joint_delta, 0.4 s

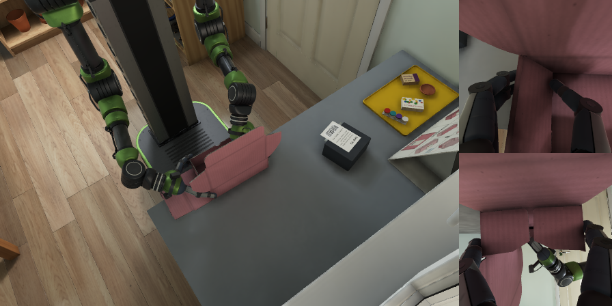R joints 12 -3 88 68 -57 166, 504 -106 767, 3 87 -50, -100 3 -2, 126, tips 0 -91 135, 12 77 145, -12 86 139. L joints -14 -6 101 28 -58 77, 559 97 759, 65 13 -75, -3 -98 -20, 44, tips 0 32 146, 12 -30 147, -12 -29 147. Torso joints 584. Base. Camera 1077 -255 1845, -47 22 -86, 55 83 -9

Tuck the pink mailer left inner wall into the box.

R500501498502500495500t500505503i500491504m500500500 L502503492496504494496t500500500i500505500m500505500 B500500500
